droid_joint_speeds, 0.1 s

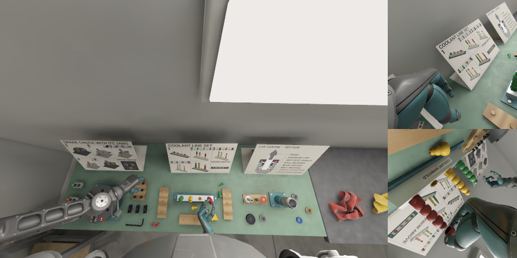R joints -30 8 -58 51 -140 -92 48, 90 -96 975, 85 -49 18, 51 86 -4, 10, tips 17 29 124, 16 63 125, 7 45 63, -10 44 55. L joints 35 87 -112 123 123 18 -58, 187 293 1025, -11 -18 -98, -88 47 1, 18, tips 15 -23 124, 15 -70 126, 6 -43 74, -10 -41 66. Torso joints 679. Base. Head 0 69. Camera 216 0 1817, 36 0 -93, 0 -100 0

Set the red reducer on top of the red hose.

[0.19, -0.06, -0.26, -0.28, 0.26, -0.16, 0.03, 1.00, 0.000, 0.000, 0.000, 0.000, 0.000, 0.000, 0.000, 0.000, 0.000, 0.000, 0.000, 0.000, 0.00, -0.01, 0.00, 0.00, 0.00, 0.00, 0.00, 0.81, 0.000, 0.000, 0.000, 0.000, 0.000, 0.000, 0.000, 0.000, 0.000, 0.000, 0.000, 0.000, 0.001, 0.000, 0.000, 0.00, 0.00, 0.00]
